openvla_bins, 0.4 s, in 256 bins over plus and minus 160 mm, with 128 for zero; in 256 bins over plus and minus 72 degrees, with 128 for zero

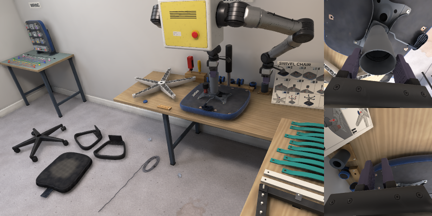R 722 -186 1693, 14 85 51, -54 50 -68, 18. L 369 -246 1741, 12 84 52, -32 53 -78, 66. Base. Camera 1640, -14 -84 -52

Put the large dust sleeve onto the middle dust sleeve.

128 128 128 128 128 128 48 129 134 132 128 128 128 170 128 128 128
